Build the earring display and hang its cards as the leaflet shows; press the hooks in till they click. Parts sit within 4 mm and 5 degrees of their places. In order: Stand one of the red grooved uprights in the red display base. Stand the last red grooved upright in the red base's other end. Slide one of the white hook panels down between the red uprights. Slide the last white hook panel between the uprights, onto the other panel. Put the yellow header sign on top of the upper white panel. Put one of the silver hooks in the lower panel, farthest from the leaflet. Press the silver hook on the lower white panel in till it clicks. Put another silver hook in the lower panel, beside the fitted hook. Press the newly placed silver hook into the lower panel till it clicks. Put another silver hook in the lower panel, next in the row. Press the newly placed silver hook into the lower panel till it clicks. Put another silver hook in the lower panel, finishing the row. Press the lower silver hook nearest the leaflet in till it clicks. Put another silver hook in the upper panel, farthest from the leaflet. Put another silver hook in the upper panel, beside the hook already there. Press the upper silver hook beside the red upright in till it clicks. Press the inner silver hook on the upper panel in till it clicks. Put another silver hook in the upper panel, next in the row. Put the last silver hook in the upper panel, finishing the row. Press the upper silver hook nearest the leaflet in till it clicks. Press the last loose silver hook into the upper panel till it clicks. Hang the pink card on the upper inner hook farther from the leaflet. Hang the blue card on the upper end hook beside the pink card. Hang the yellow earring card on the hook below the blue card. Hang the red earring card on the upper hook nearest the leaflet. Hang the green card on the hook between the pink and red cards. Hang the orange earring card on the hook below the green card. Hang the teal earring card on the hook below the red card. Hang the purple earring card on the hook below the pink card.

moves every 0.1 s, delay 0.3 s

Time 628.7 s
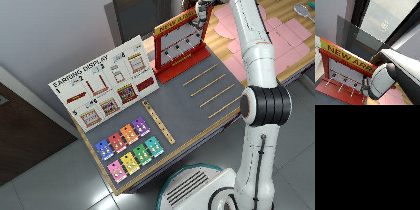C569 R535700427490599494448500585029t524538658i530588678m506588677r483593673l460633653e567634302

Rr500480492
Ri499479491m501481489r501480491
Ri498481489m501482487r502481490
Ri498481489m501482487r502482489
Ri497481488m501483487r502483488
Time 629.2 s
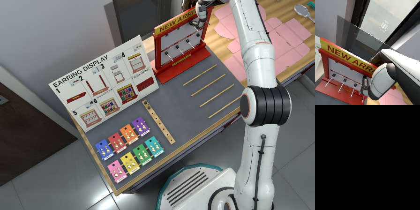C569 R535700428490599494448500585014t524537659i530572672m507573670r483576667l460633653e567634303

R500503499m501484487r503483487
Rt500508497i498487491m501487488r504486489l504500500
Ri498488492r501488492
Rm501488490
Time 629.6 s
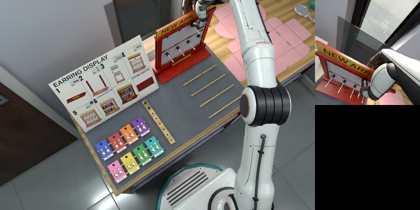C569 R535700427490599494447500585010t525532661i530563668m507565665r484565660l458634653e567635303

Rt501510497
Rt501510496
Rt500501500i500501503m500503506r500505506
Ri500515505m499518510r500519510
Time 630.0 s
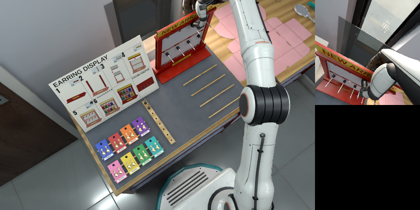C569 R535700428490599493446501584010t525531661i529562667m507563663r485563659l461634653e567635304

Ri499515505m500519511r502519510
Ri498512502m500519509r502519508
Rt500498501i501516504m500517505r500516504
Ri503516504m499514502r498514502
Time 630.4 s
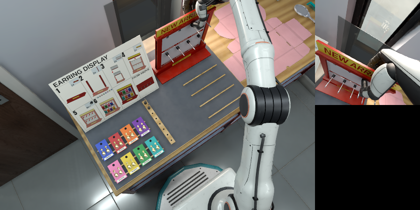C569 R535700428490599494447500585021t525533660i529573671m506577672r485578668l461634653e567635303

Rm499508500r498513500
hold
Ri501501500r499504500
hold
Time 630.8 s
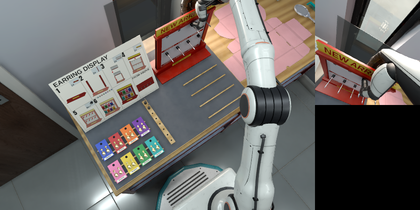C569 R535700428490599494448500585039t525533660i531591676m506595677r484596672l461634653e567634303

hold
R501501498
R501498497
R500490496501499500500
R498481494501498499500
R493469491502497497500i499501501
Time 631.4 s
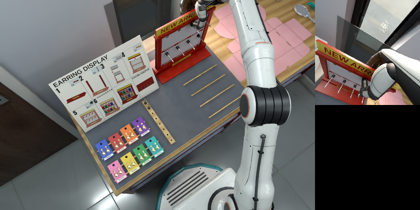C569 R535700428490599494448500585040t525532660i532592676m506595677r483600672l461634653e567634303

R488461490504495496500i499502501m500500501r499500500
R487458490504494495500i498502501
R488462490503494495500i499502501
R491471493502495496500i499501501
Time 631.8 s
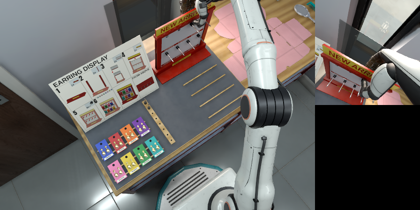C569 R533691425493600496445499583041t525531661i531593676m506595677r483600672l461634653e566630299

R495481495501497498500
R498492497
R499498498500500500500
hold
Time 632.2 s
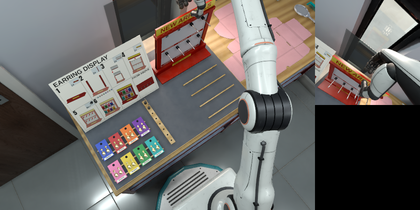C569 R529676422500600501438499579042t525531661i530595678m506595678r483600672l461634653e564629298

hold
R499497493500502500500t499505494i493513497m501479483r501475485l503477505
R497495486501505500500i492510485m503465439r503454441l508436490
R493493474501509500500i495504479m503472431r503463424l511422454
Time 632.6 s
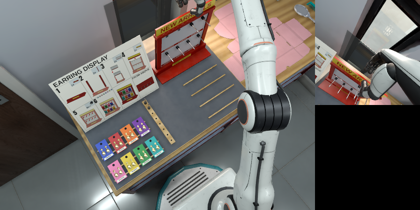C569 R529675422500600501438499578042t525531661i530595678m506595678r483600672l461634653e564629298

R490493464501513500500i499496483r502486442l506450428
R486495457501516499500t500503498i499501501l502486443
R484499455500518499500t501508497i500496504m500499495r500500495
R483504457500517499500t499500500i501496498m500500499r500500499l501500497
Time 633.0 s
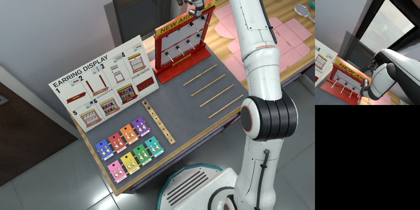C569 R527674415499600501446499584024t524536655i523601660m509561613r486555604l470557627e563618284

R485509462500515499500t500498501l500500499
R485513465500515499500
R485516467500515499500
R485519469500514499500t500499500
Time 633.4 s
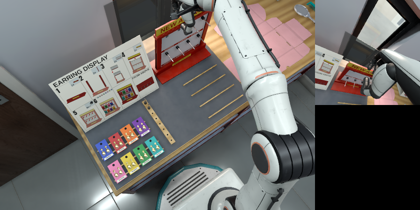C569 R520674396500600503470497595018t524540654i524597659m509562605r486557593l470555586e562609263

R486522471500514499500
R486525472500515500500
R485528472500516500500
R484531473500516499500
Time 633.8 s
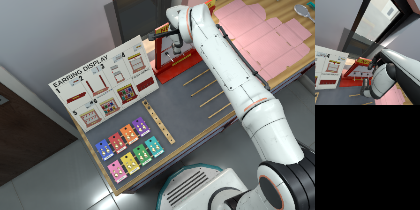C569 R514682383501600504492496600021t524537655i524596657m509562605r486557593l469555585e562607253

R484534473499517499500
R484538474499519500500
R484541475500520500500
R484544476500519500500
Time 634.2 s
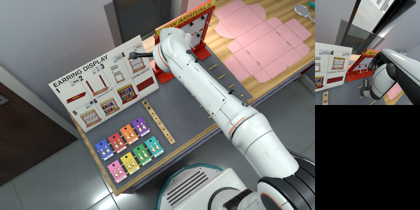C569 R507695371502600505516495599021t524537655i524596657m509562605r486557593l469555585e560606251

R484546477500520500500
R485547480500520500500
R486546482500519500500
R488546484500519500500
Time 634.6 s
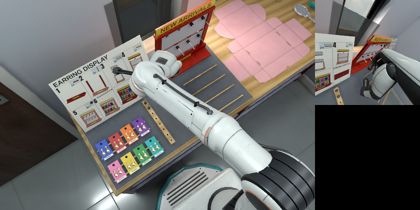C569 R500713360502600505544495589021t524537655i524596657m509562605r486557593l469555585e550609257

R489544486500518500500
R492538490500515500500
R495531493500512500500
R498523495499509500500
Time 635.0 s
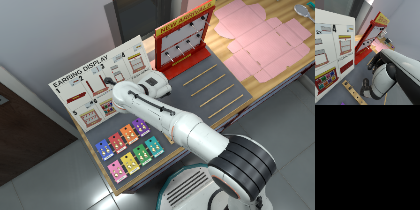C569 R494734353504600505569494572021t524537655i524596657m509562605r486557593l469555585e536617266

R499515497499506501500
R500509498500504501500
R501505499
hold
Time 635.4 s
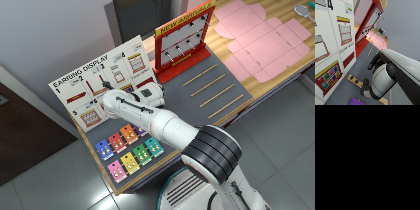C569 R491747350505600504580494559021t524536655i524596657m509562605r486557593l469555585e528623271

R501499500
hold
hold
hold
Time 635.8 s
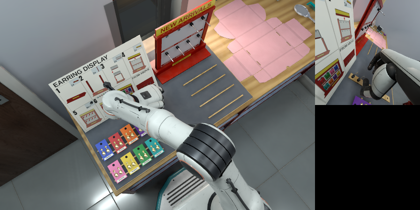C569 R491749349505600504582494557021t524536655i524596657m509562605r486557593l469555585e527624272

hold
hold
R502500500
hold
R502499500
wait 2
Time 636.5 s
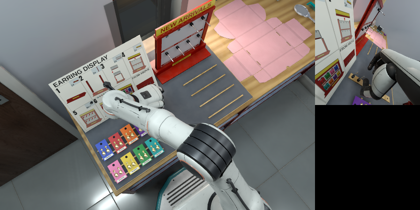C569 R491749350505600504582494557021t524537655i524596657m509562605r486557593l469555585e527624272

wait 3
R501505500t501505500i501495500
R501512500500501500500
R501520500i500495500
R501525500t500502500i500495500
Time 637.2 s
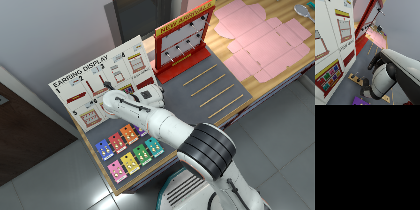C569 R491749350504600504582494557021t524537655i524596657m509562605r486557593l469555585e527624272

R502526499500500500500i500495500
R501525499t500502500i501495500
R501519499t500503500i501495500
R501512500t500504500i501495500
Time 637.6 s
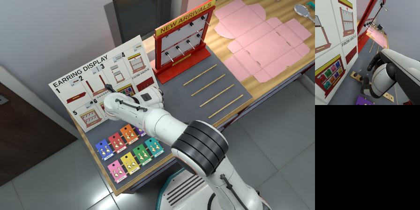C569 R491759350505600504582494556013t525542655i525590657m509562605r486557593l469555585e523629276

R501505500t500504500i500495500
Rt500504500i500495500
Rt500504500i500495500
Rt500504500i501494500
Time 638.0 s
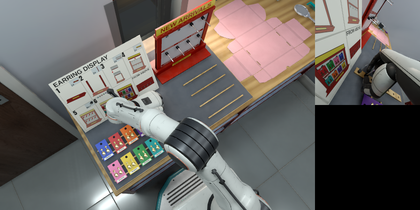C569 R491766350505600504582494556006t525545655i526584657m509562605r486557593l469555585e520632277

Rt500500499i500499499
Rt500507496i501493495m500500498r500500498l501501498
Rt502515493i503486491m500500495r500500496l501501496
Rt503520490i504481488r500500496
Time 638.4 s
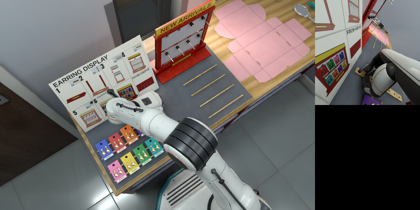C569 R491767350505600504582494557001t525548655i526580658m509562605r486557593l469555585e520632277

Ri503483490m500500495r500500496l501501496
Rt503520490i503482490m500500496r500500496l501501496
Rm500500496r500501496
R501497500m500500496r500501496l500501497
